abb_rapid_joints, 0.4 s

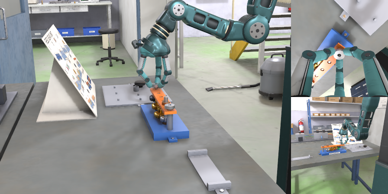R joints 18 10 103 7 -73 171, 481 -115 101, 0 0 -100, -99 14 0, 22, tips 0 -20 152, 17 10 151, -17 10 151. Torso joints 839. Camera 1050 1047 429, -40 -87 -28, -91 42 -2
MoveAbsJ [17.8,9.6,103.1,6.6,-73.1,170.7], vmax, fine, tool0;
g_MoveTo 22.5;
Set_thumb [0.0,-20.3,151.7];
Set_index [16.5,9.6,151.4];
Set_middle [-16.6,9.6,151.3];
Set_torso [839.0];

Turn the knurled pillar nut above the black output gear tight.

MoveAbsJ [20.6,10.8,101.9,17.6,-76.7,153.9], vmax, fine, tool0;
g_MoveTo 28.0;
Set_thumb [0.0,-23.5,152.1];
Set_index [19.3,11.0,151.6];
Set_middle [-18.9,11.4,151.7];
